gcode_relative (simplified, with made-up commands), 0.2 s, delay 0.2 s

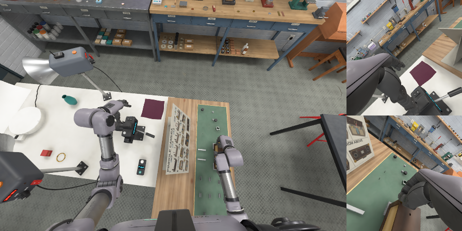R 316 -325 115, 0 0 -100, 97 -24 0, 0, tips 23 47 120, 21 52 124, 5 56 124, -12 43 55, -28 40 51. L 481 270 320, 0 0 -100, -94 34 0, 96, tips 15 12 123, 26 -105 124, 5 -106 125, -16 -106 122, -40 -102 103. Base. Head -3 69. Camera 216 -3 940, 36 -2 -93, -5 -100 0

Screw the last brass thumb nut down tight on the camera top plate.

T1 G91 G1 X-0.5 Y-0.1 Z0.6
T1 M100 (index) 0.6 -1.1 0.6
